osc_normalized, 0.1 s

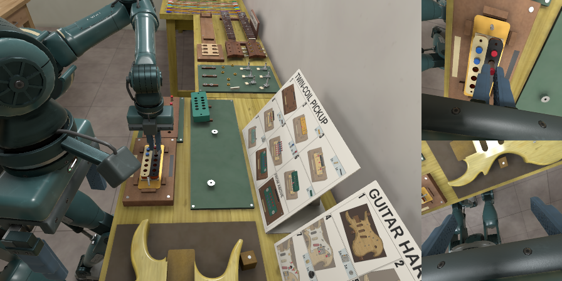R 364 -220 1163, 0 0 -100, 0 -100 0, 110. L 356 146 941, 1 0 -100, 99 14 1, 7. Base. Camera 525 -386 1471, -2 73 -68, 100 7 5

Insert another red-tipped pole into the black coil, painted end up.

[0.000, 0.000, 0.000, 0.000, 0.000, 0.000, -1.00, 0.003, -0.002, -0.010, 0.000, 0.000, 0.000, 0.99, 0.000, 0.000, 0.000]
